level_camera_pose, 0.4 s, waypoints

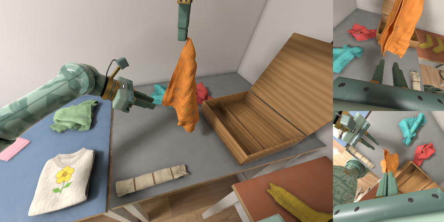R 40 102 365, 0 100 0, 32 0 95, 1. L -55 307 338, 80 57 19, 24 -1 -97, 21. Base. Head -14 46. Camera 502, 0 72 70, 100 0 0
R510526341500600500532500595001 L486577335580557519524499403021 B500500500 E500500

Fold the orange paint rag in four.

R510526341500600500531500595001 L492580336580556520524500403022 E501500
